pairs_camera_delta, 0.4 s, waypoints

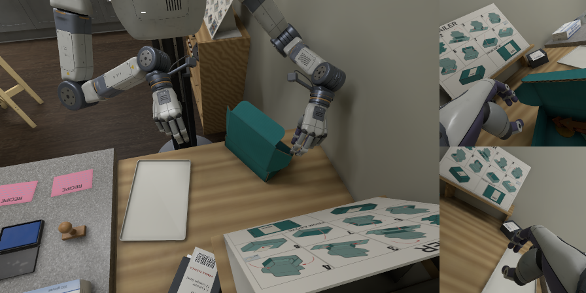R -110 -37 692, 23 77 59, 17 57 -80, 35, tips 15 22 125, 23 72 126, 6 72 126, -10 40 66, -22 39 59. L 235 -2 724, -26 72 64, 17 -62 77, 35, tips 15 -22 124, 24 -72 126, 6 -72 125, -10 -41 66, -21 -39 59. Base. Camera 747, 2 -59 -81

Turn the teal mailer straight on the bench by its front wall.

R: position x=-25 y=+20 z=-29 rotation rx=-1.6 ry=-8.0 rz=-10.1 grip=+1 thumb thumb_x=+0 thumb_y=+0 thumb_z=+0 index index_x=+0 index_y=+0 index_z=+0 middle middle_x=+0 middle_y=-1 middle_z=+0 ring ring_x=+0 ring_y=+0 ring_z=+0 little little_x=+0 little_y=+0 little_z=+0 | L: position x=+1 y=-8 z=-11 rotation rx=+0.1 ry=-4.2 rz=-5.8 grip=-1 thumb thumb_x=+0 thumb_y=+0 thumb_z=+1 index index_x=+1 index_y=+0 index_z=+0 middle middle_x=+0 middle_y=+0 middle_z=+0 ring ring_x=+0 ring_y=+0 ring_z=+0 little little_x=+0 little_y=+0 little_z=+0 | base forward=+0 left=+0 turn_left=+0.0
